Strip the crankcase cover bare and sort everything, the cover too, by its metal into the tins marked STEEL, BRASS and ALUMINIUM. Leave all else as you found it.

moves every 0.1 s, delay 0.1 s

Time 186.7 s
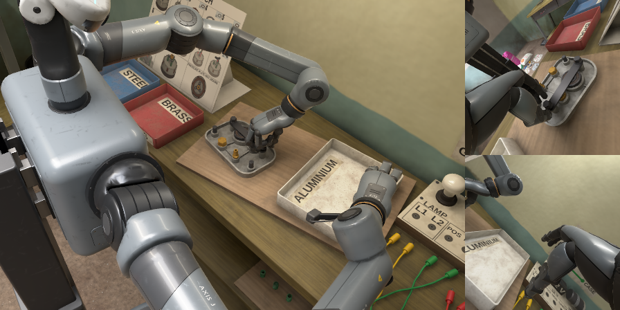C546 R577696406532585543537448577096t517487622i529606623m506607625r482607621e507656294 L525728476500600499598500521024t517474624i525433625m506434624r487460566e472653494

L499498501500512500500
L499496501500525500500m500499500
L499497501500538500500
L500499502500546500500
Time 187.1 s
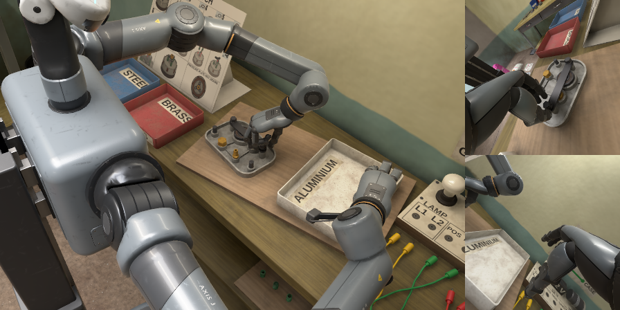C546 R577696406532585542537448577096t517487622i529606623m506607625r482607621e507656294 L525727477500600499600500494024t517474624i525433625m506433624r487460567e473651493

L500500502500549500500
L501500502500549500500
L500499502500549501500
L500499501500549501500
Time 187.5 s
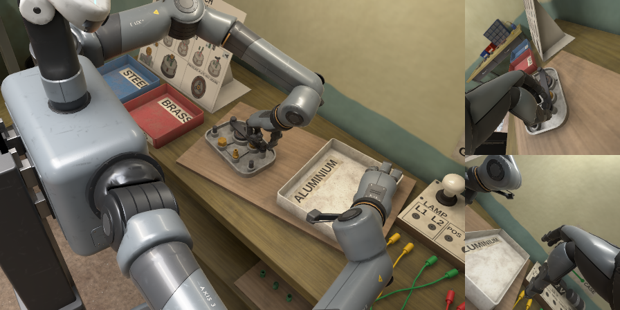C546 R577696405532585543537448577096t517487622i529606623m506607625r482607621e507656294 L525727477500600499569499428024t517474624i525433625m506433624r487460567e473642492

L500500500500549500500e490473508
L500500499500550500500
L499499499500549501500
L499500500500549501500
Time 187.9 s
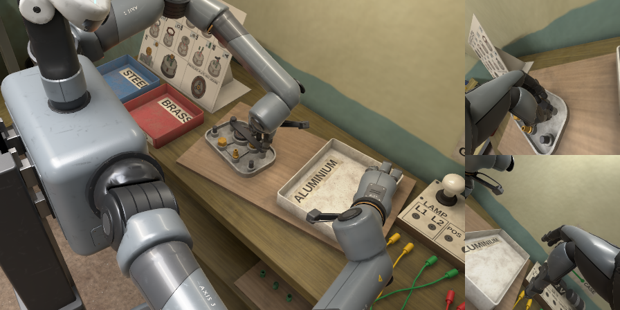C546 R577696405532585543537448577096t517487622i529606623m506607625r482607621e507657294 L525727477500600500491500400024t517474624i525433625m506433624r487460567e467629497

L499500500499547500500
L499500500499545500500
L499500500500541501500
L500500500500538501500
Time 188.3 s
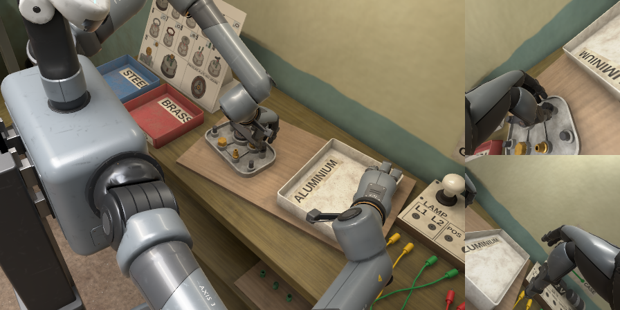C546 R577696406532585543537448577096t517487622i529606623m506607625r482607621e507657294 L525727477500600501429500429024t517474624i525433625m506433624r487460567e457622505

L500500500499535500500
L499500500499532500500
L499500500499529500500e486492505
L500501500499526500500
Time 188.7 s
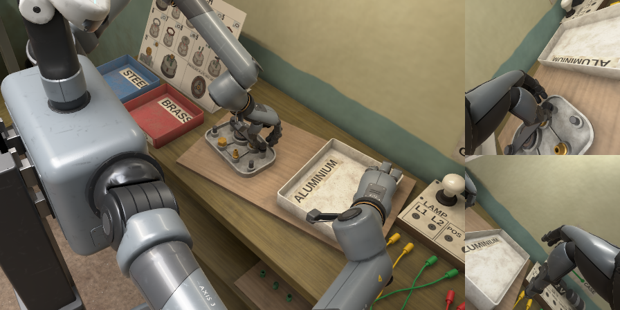C546 R577696406532585543537448577096t517487622i529606623m506607625r482607621e507657294 L525727477500600500404500472024t517474624i525433625m506433624r487460567e449619509

L500502500500521500500
L500503500500515500500t500497500i500503500m500502500
L500502501499508500500t500494500i500505500m500504500
Li500505500m500504500
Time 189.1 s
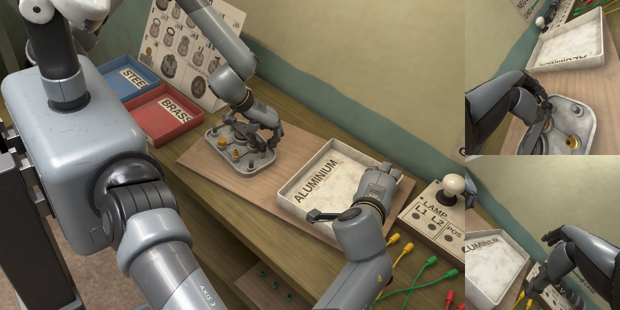C546 R577696406532585543537448577096t517487622i529606623m506607625r482607621e507656294 L525727477500600500400500496020t517471624i525435625m506435624r487460567e448617509

L500500500t500495500i499505500m500504500
Lt500495500i499505500m500504500
Lt499500500m500504501
Li500500499m500504500
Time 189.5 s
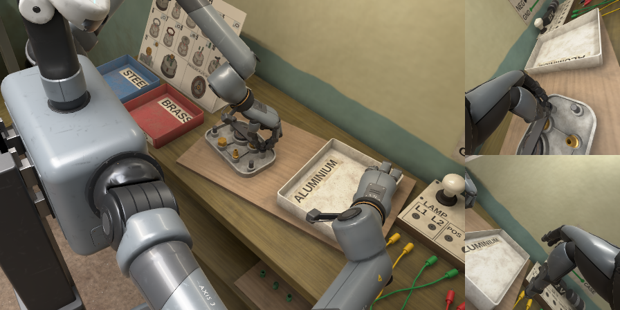C546 R577696406532585543537448577096t517487622i529606623m506607625r482607621e507656294 L525727477500600500400500496012t517467624i525439625m506439624r487460567e448617509

Lt500500499i500500499m500505500
Lt501494498i500504499m500501499
Lt501489497i499507499m500502498r500500498
Lt501487497i499507499m500503498r500500497
Lt501487497i499507498m500505498r500500497
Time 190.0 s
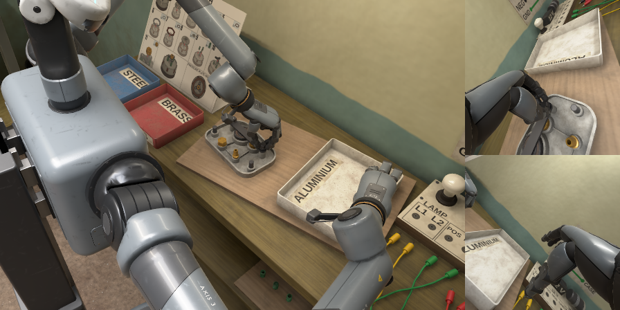C546 R577696406532585543537448577096t517487622i529606623m506607625r482607621e507656294 L525727477500600500400500496010t517467623i525440625m506441624r487460566e448617509

Lr500500497
Li499508497r500500497
Lr500500497
L500500500501499500500t502487496r500500497
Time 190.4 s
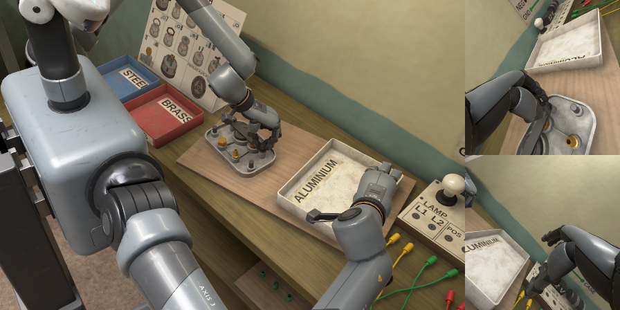C546 R577696406532585543537448577096t517487622i529606623m506607625r482607621e507656294 L525727477500600500400500496009t516466624i525441625m506442624r487460561e448617509

L500500500501494500500
L500500500500488500500t502486496m500505498r500499497
L500500500500481500500
L500500500500475500500i499508497
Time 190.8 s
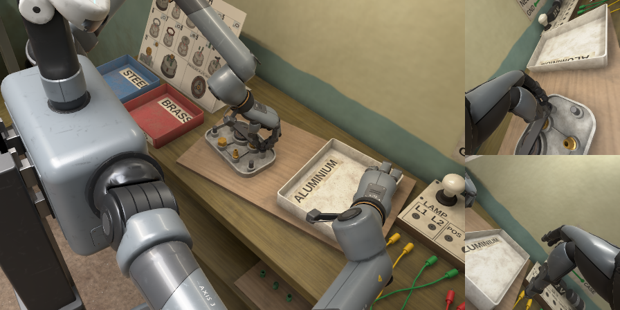C546 R577696406532585543537448577096t517487622i529606623m506607625r482607621e507656294 L525727477500600500401500487009t516466624i525441625m506441624r487460559e448618510

L500500500500471500500t502485495i499509497m500506497r500499499
L501500500500468499500t502484495i499510497
L501499500501465499500r500498499e522507488
L501499501501462500500
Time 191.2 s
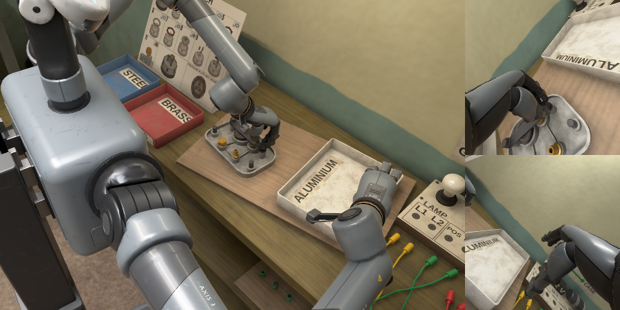C546 R577696406532585543537448577096t517487622i529606623m506607625r482607621e507656294 L525728477500600500415500447008t516466624i525441625m506442624r487458557e452623508

L501500501501459500500
L501500501501456500500
L501500501500453500500
L501500501500452500500
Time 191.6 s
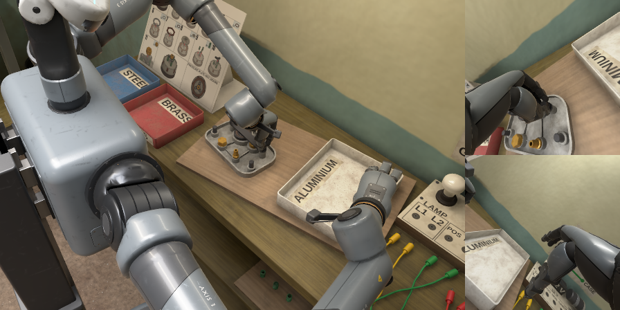C546 R577696405532585543537448577096t517487622i529606623m506607625r482607621e507656294 L525727477500600500463500407008t516466624i525441625m506442624r486457556e463628502

L501500501501451500500e520518482
L501500501501451499500
L501500501500451499500
L501500501500451500500
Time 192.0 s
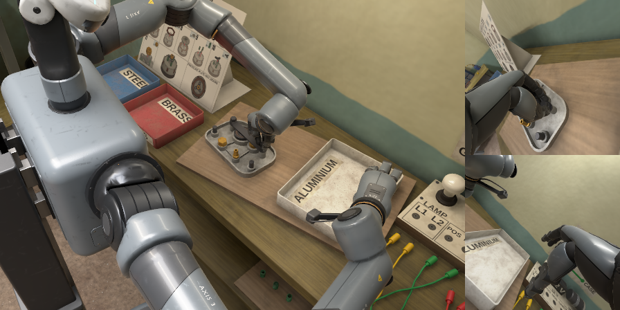C546 R577696405532585543537448577096t517487622i529606623m506607625r482607621e507656294 L525727477500600500544500410008t516466624i525441625m506441624r486457556e472639493

L501500501500451500500
L500500501500451499500
L500500501500451499500
L500500501500453500500
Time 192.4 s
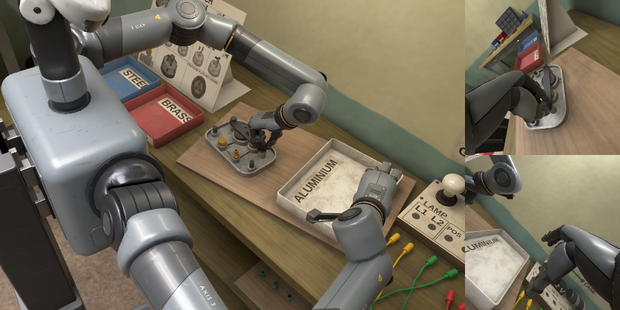C546 R577696406532585542537448577096t517487622i529606623m506607625r482607621e507656294 L526727477500600500594500465008t516465624i525441625m506441624r486457556e474649491

L500500501500460500500
L500500501500469499500
L500499501500483499500
L499497500500495500500t503487496i499509497m500505498
